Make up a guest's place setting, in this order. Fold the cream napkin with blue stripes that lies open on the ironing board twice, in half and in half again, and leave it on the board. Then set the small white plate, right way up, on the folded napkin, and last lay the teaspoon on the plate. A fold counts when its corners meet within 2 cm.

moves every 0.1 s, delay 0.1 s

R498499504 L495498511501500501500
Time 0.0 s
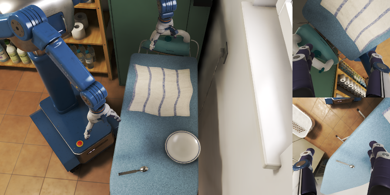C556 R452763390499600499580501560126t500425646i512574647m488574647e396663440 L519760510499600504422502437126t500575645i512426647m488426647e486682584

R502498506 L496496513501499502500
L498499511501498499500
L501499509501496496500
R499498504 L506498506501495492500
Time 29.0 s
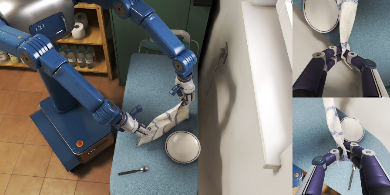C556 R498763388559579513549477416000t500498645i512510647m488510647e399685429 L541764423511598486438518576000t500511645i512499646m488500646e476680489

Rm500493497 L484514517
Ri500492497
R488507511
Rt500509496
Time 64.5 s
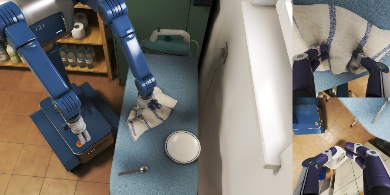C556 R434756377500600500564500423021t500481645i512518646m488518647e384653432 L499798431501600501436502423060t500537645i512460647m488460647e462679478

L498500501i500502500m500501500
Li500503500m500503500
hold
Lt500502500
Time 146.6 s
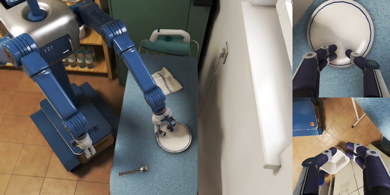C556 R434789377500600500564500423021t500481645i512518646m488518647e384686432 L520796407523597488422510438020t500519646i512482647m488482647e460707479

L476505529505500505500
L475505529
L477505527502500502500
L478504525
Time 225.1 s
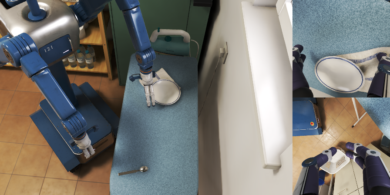C556 R433789377500600500564500423021t500481645i512518646m488518647e383686431 L499796458504599484479517596126t500591635i512410636m488410636e465675513

L500495503
L500494503t500499500
L502492503t500501499
L504492504
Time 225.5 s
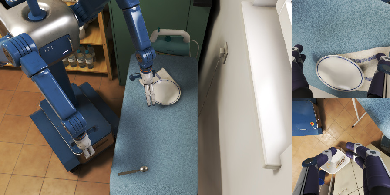C556 R433789377500600500564500423021t500481645i512518646m488518647e383686431 L500795458504598483478517596126t500590636i512410636m488410636e465674514

L507493505
L510494506
L513496507
L514497507
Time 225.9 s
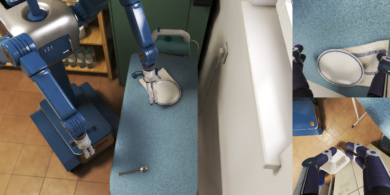C556 R433789377500600500564500423021t500481645i512518646m488518647e383686431 L503792459503598483478518596126t500591635i512410636m488410636e467674518

L512498507
L509498506
L507498505
L504498504
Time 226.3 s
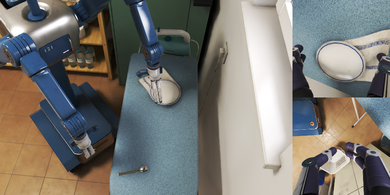C556 R433789377500600500564500423021t500481645i512518646m488518647e383686431 L508792460503598483478518596126t500591635i512410636m488410636e471676521

hold
hold
hold
L498501503
L497503502
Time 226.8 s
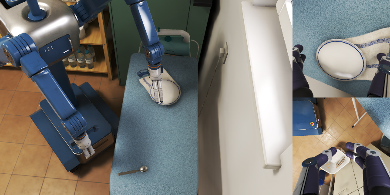C556 R433789377500600500564500423021t500481645i512518646m488518647e383686431 L509792460504598483478518596126t500591635i512410636m488410636e471676522

L496505501
L496506501
L497507502
L499507503
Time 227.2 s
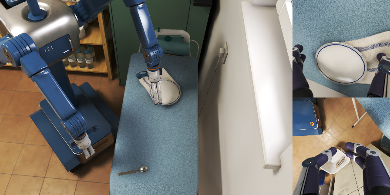C556 R433789377500600500564500423021t500481645i512518646m488518647e383686431 L507794459504598483478518596126t500591635i512410636m488410636e471676519

L500505504
L500502504
L498501503
L497500502
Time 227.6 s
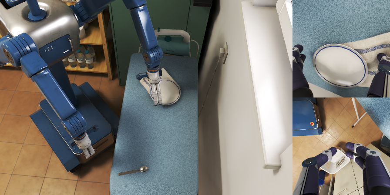C556 R433789377500600500564500423021t500481645i512518646m488518647e383686431 L507797460504598483478517596126t500591635i512410636m488410636e471678518

L495500502
L494500502
L493500501
L493500501
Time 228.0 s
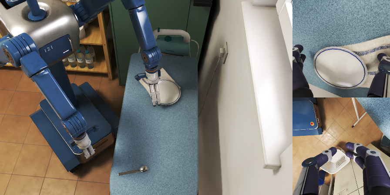C556 R433789377500600500564500423021t500481645i512518646m488518647e383686431 L505797459504599483479517596126t500592635i512410636m488410636e470677516

L493499501
L493499501t500499501
L493499500
L494499500
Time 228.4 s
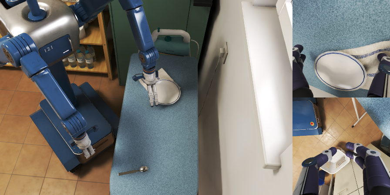C556 R433789377500600500564500423021t500481645i512518646m488518647e383686431 L502797458504599484479517596126t500592635i512410636m488410636e468676515

L494500501t500498501
L494500501
L495500501
L496500501
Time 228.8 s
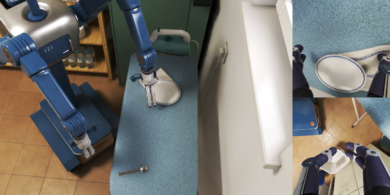C556 R433789377500600500564500423021t500481645i512518646m488518647e383686431 L501797457504599484479517596126t500591635i512410636m488410636e466675513

L497500502
hold
hold
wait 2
L498500502
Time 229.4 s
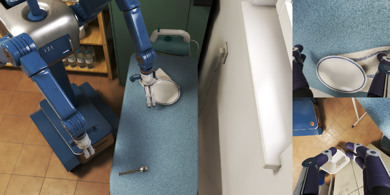C556 R433789377500600500564500423021t500481645i512518646m488518647e383686431 L500797457504599484479517596126t500591635i512410636m488410636e465675512

L497500502t500499502
L496500502
L495500502
L495500502t500498501
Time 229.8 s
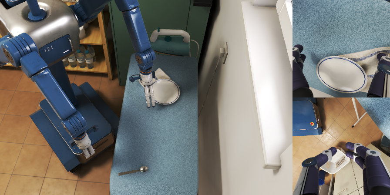C556 R433789377500600500564500423021t500481645i512518646m488518647e383686431 L499796457504599484479517596126t500591636i512410636m488410636e465675512

hold
L498499502t500498500
L499497502t500499500
L499495502
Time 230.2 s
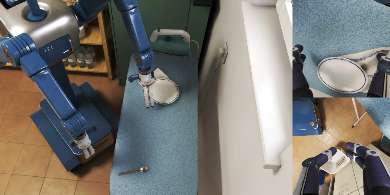C556 R433789377500600500564500423021t500481645i512518646m488518647e383686431 L498796457504599484479517596126t500590636i512410636m488410636e463674512

L500492502
L500491503t500501499
L502491503
L505493504
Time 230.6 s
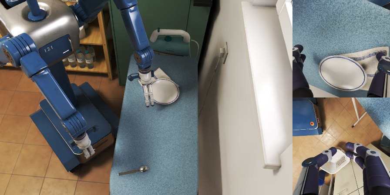C556 R433789377500600500564500423021t500481645i512518646m488518647e383686431 L498793457504598483478518596126t500590636i512410636m488410636e463673514

L510495505t500501500
L513497506
L515498506
L515498506
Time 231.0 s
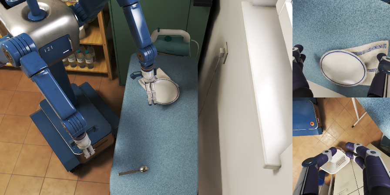C556 R433789377500600500564500423021t500481645i512518646m488518647e383686431 L502792458503598483478518596126t500591635i512410636m488410636e467674517

L514497507
L511498506
L508498505
hold
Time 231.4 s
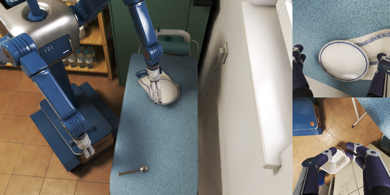C556 R433789377500600500564500423021t500481645i512518646m488518647e383686431 L508791459503598483478518596126t500591635i512410636m488410636e470675520

hold
hold
hold
L502499503502499500500
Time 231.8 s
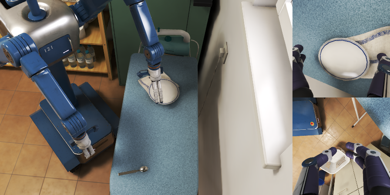C556 R433789377500600500564500423021t500481645i512518646m488518647e383686431 L509791459504598483478518596126t500591635i512410636m488410636e470676520

L506500504503498501500
L510500504506495502500
L513500504508493502500
L515501504510493502500
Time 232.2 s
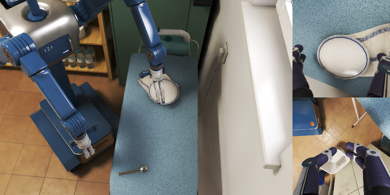C556 R433789377500600500564500423021t500481645i512518646m488518647e383686431 L511791460502599488475512596126t500591635i512410636m488410636e471677518

L516502505511492503500
L515503504509493503500
L511504504506495502500
L506506505504497501500
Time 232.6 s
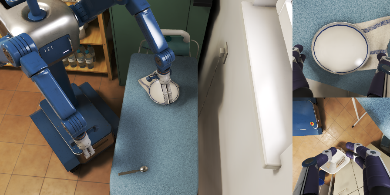C556 R433789377500600500564500423021t500481645i512518646m488518647e383686431 L518793461498600502464497593126t500591635i512410636m488410636e473683511

L502507504
L500506503501499499500
L499504503
L498502505
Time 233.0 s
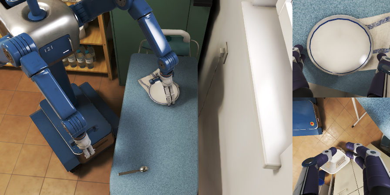C556 R433789377500600500564500423021t500481645i512518646m488518647e383686431 L520796462497600506462493592126t500591635i512410636m488410636e475687509

L497500507
L496498510
L495498513
L495499513
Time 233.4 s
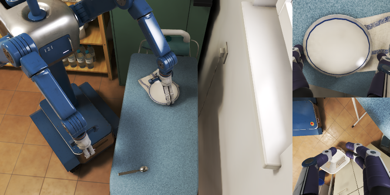C556 R433789377500600500564500423021t500481645i512518646m488518647e383686431 L519796464497600506462493592126t500591635i512410636m488410636e475685511

L495499513
L495499513
L495499513m500501500
L495499514i500501500
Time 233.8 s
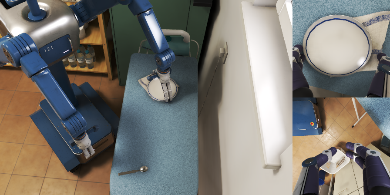C556 R433789377500600500564500423021t500481645i512518646m488518647e383686431 L517796468497600506462494592126t500591635i512409636m488409636e476683516

L495499514
L496499514
L496499514m500501501
L495499514
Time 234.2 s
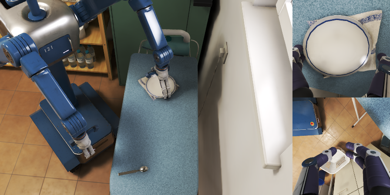C556 R433789377500600500564500423021t500481645i512518646m488518647e383686431 L515797472497600506462494592126t500591635i512410636m488410636e476682519

L495499513
L496499512
L497498509
hold
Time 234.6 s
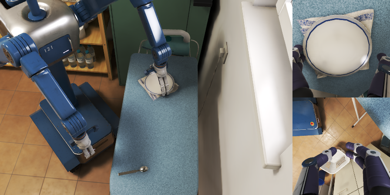C556 R433789377500600500564500423021t500481645i512518646m488518647e383686431 L514797477498600506462494592126t500591635i512410636m488410636e477681524

hold
L499499504
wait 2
L499498503
L500497502
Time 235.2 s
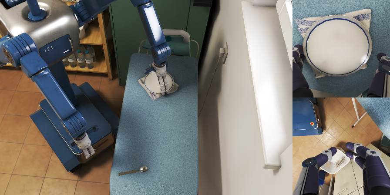C556 R433789377500600500564500423021t500481645i512518646m488518647e383686431 L513796477497600506462493592126t500591635i512410636m488410636e477681525

L500496500501501499500
L500495499501502498500
L499494499502504496500
L499494500504506495500
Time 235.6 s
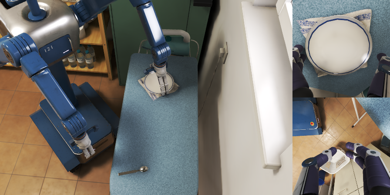C556 R433789377500600500564500423021t500481645i512518646m488518647e383686431 L514795476499600507463493593126t500591635i512410636m488410637e476680523

L498495501505509493500
L497496501506510491500
L497497501506511490500
L497497501506511491500
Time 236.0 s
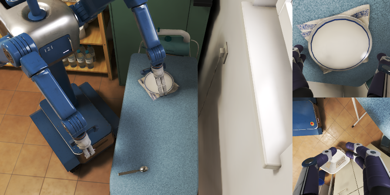C556 R433789377500600500564500423021t500481645i512518646m488518647e383686431 L513794475512598514476489596126t500591635i512410636m488410637e469677516

L498497502505509492500
L498498502504508493500
L498498503503506495500
L499498502502504497500
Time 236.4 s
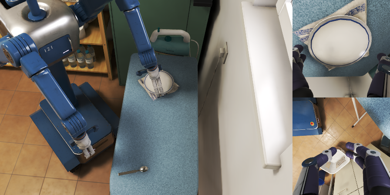C556 R433789377500600500564500423021t500481645i512518646m488518647e383686431 L513793475525595519488484598126t500591635i512410636m488410637e463675511

hold
hold
L499502503
L498505504
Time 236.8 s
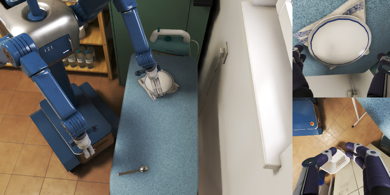C556 R433789377500600500564500423021t500481645i512518646m488518647e383686431 L513793475527594519490483598126t500591635i512410636m488410637e463675510

L498507504
L499507504
L500506503
L499504502
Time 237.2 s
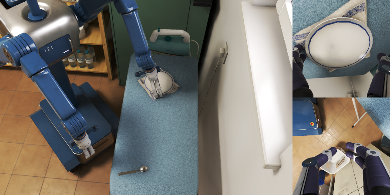C556 R433789377500600500564500423021t500481645i512518646m488518647e383686431 L513796476527594519490483598126t500591635i512410636m488410637e464676509

hold
L498502502
L497502502
L495501501
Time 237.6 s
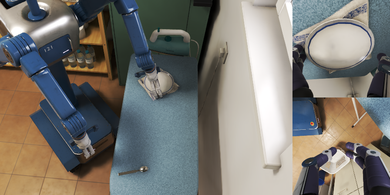C556 R433789377500600500564500423021t500481645i512518646m488518647e383686431 L512796475527595518489484598126t500591635i512410636m488410637e464676509

L495501501
L494501501
L494501501i500501502
L495501501
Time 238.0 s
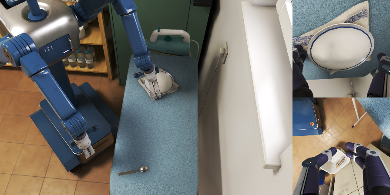C556 R433789377500600500564500423021t500481645i512518646m488518647e383686431 L511797475527595518489485598126t500591635i512409635m488410637e462676507

L496501502i500502502
L496501502
hold
hold
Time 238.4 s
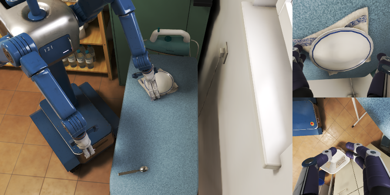C556 R433789377500600500564500423021t500481645i512518646m488518647e383686431 L509796474527595518489485598126t500591635i512409636m488410637e461675506

Li500503502
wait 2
L499500503i500503501
L499499503
L500497504i500503501
L501494504
L501492503
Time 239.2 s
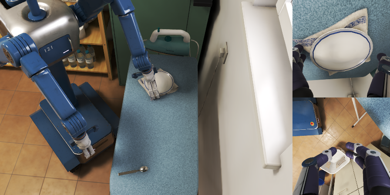C556 R433789377500600500564500423021t500481645i512518646m488518647e383686431 L509796474527594519490484598126t500591635i512411637m488410637e461675507

L502490503i500499500
L503489503
L503491504i500498499
L502493503
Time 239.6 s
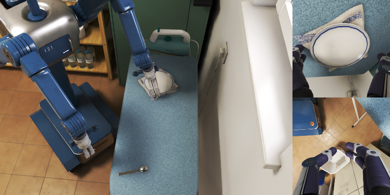C556 R433789377500600500564500423021t500481645i512518646m488518647e383686431 L510792475527594519490483598126t500591635i512411637m488410637e460673509

L501495503
hold
hold
L500499502
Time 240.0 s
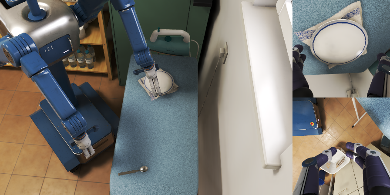C556 R433789377500600500564500423021t500481645i512518646m488518647e383686431 L511790475527594519490483598126t500591635i512410636m488410637e460673510

hold
hold
L497501501
L494502500
L491504498
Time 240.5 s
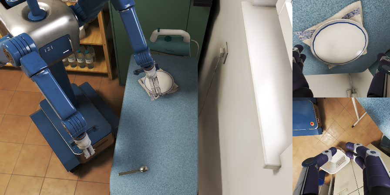C556 R433789377500600500564500423021t500481645i512518646m488518647e383686431 L510791475527594519490483598126t500591635i512410636m488410637e460673509

L490505496
L490506496
L492506497
L495507499
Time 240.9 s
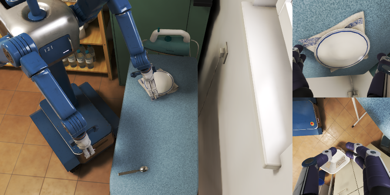C556 R433789377500600500564500423021t500481645i512518646m488518647e383686431 L507793473527594519490483598126t500591635i512410636m488410637e457673505

L498507501
L499505502
L500503502
L500502503
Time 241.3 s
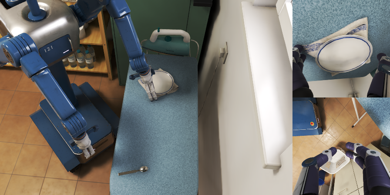C556 R433789377500600500564500423021t500481645i512518646m488518647e383686431 L506796472527594519490483598126t500591635i512410636m488410637e457675502

L501501504
L503501504
L504500505
L503500505i500502502
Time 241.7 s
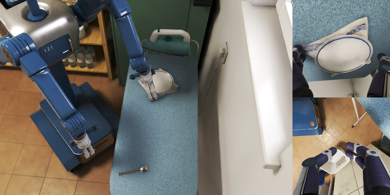C556 R433789377500600500564500423021t500481645i512518646m488518647e383686431 L506796472527595518490484598126t500591635i512408635m488410637e458675504

L502500504i500503502
L501500503
Li500504503
Li500505503
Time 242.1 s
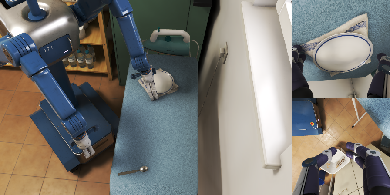C556 R433789377500600500564500423021t500481645i512518646m488518647e383686431 L507796473527595518490484598126t500591635i512408635m488410637e459675504

L500500503
hold
L500499503i500505503
L500498503i500506503
L500496503
L501493503
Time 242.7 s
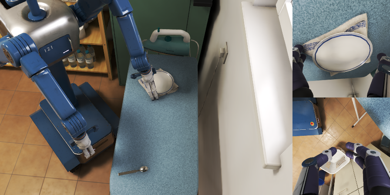C556 R433789377500600500564500423021t500481645i512518646m488518647e383686431 L507796473527594519490484598126t500591635i512412637m488410637e459675505

L503490503i500501501
L504489504i500497499
L505489505
L505490505
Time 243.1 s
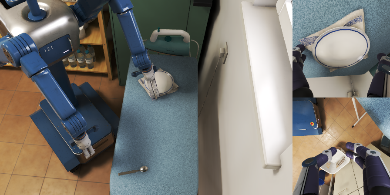C556 R433789377500600500564500423021t500481645i512518646m488518647e383686431 L509792474527594519490483598126t500591635i512412638m488410637e459674507

L504493504i500499499
L503495504i500499499
hold
L500498502
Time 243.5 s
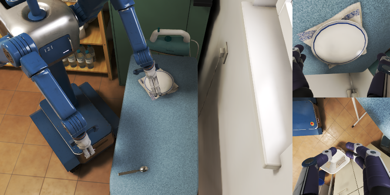C556 R433789377500600500564500423021t500481645i512518646m488518647e383686431 L511790475527594519490483598126t500591635i512410636m488410637e460672510

hold
hold
L499500503500502500500t500503497i500496497m500496497
L500500503500504501500
L501500503500507502500i500497498
